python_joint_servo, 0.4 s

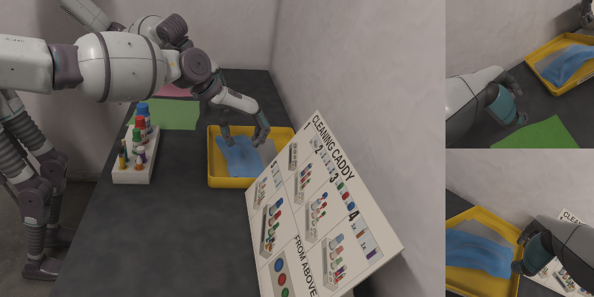R joints 78 57 -76 90 43 -45 49, 829 -369 132, 15 1 -99, 99 -1 15, 47, tips 22 25 153, 30 92 155, 6 92 154. L joints 53 19 -47 101 15 -82 49, 726 -23 104, 2 -8 -100, -100 4 -3, 46, tips 21 -25 153, 30 -91 154, 6 -91 154. Torso joints 528. Base. Camera 716 -1167 611, 6 84 -54, 100 -4 6
right.servo_j([1.366, 0.998, -1.327, 1.573, 0.746, -0.786, 0.862])
right.gripper.move(0.047)
right.move_thumb(0.022, 0.025, 0.153)
right.move_index(0.030, 0.092, 0.155)
right.move_middle(0.006, 0.092, 0.154)
left.servo_j([0.922, 0.336, -0.829, 1.768, 0.269, -1.433, 0.856])
left.gripper.move(0.046)
left.move_thumb(0.021, -0.025, 0.153)
left.move_index(0.030, -0.091, 0.154)
left.move_middle(0.006, -0.091, 0.154)
torso.move(0.528)
base.move(0.000, 0.000, 0.000)

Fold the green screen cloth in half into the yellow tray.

right.servo_j([1.367, 0.997, -1.327, 1.573, 0.746, -0.787, 0.861])
right.move_thumb(0.022, 0.024, 0.154)
right.move_middle(0.006, 0.092, 0.155)
left.servo_j([0.766, 0.399, -0.642, 1.910, 0.255, -1.505, 0.710])
